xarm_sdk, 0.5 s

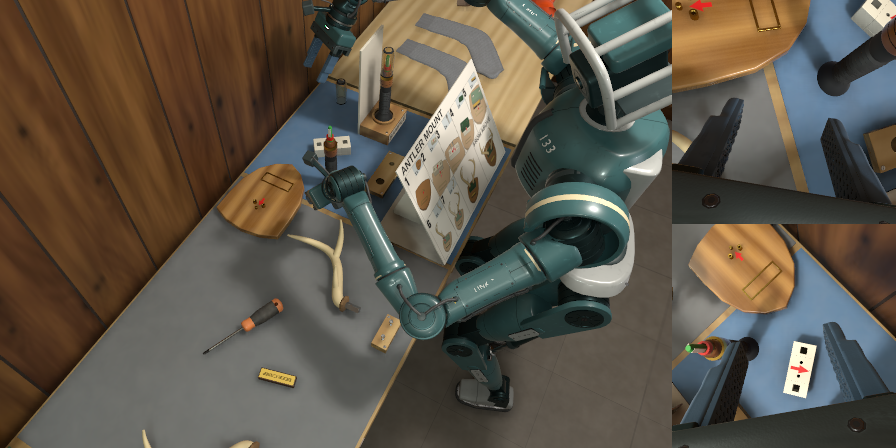R 652 -124 288, 36 39 -85, 71 -70 -2, 58. L 570 108 129, 40 -45 -80, -65 -76 10, 60. Base. Camera 294 907 1187, 17 -55 -82, -96 -27 -1
right.set_servo_cartesian([652.1, -124.0, 288.1, -178.7, -31.6, 44.7])
right.set_gripper_position(446)
left.set_servo_cartesian([570.3, 107.9, 129.4, 172.8, -36.5, -36.1])
left.set_gripper_position(460)
base.move(0.0, 0.0, 0.0)

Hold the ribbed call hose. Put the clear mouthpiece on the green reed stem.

right.set_servo_cartesian([656.4, -246.9, 305.6, -177.0, -39.2, 49.0])
left.set_servo_cartesian([580.4, 81.3, 126.8, 168.8, -47.2, -49.6])
